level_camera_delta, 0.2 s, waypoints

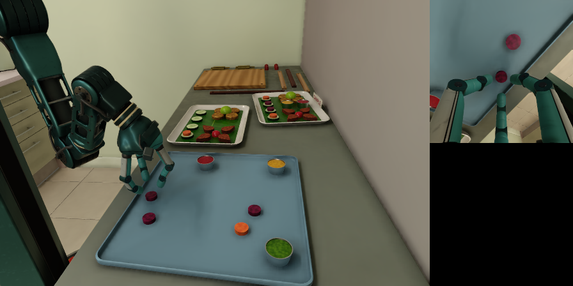R -179 376 551, 0 100 1, -100 0 10, 38, tips 0 -27 153, 24 14 152, -24 14 152. Base. Camera 427, -3 46 89, 100 6 0

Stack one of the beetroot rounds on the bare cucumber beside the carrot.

R500501500499500500499t500500500i500500500m500500500 B500500500
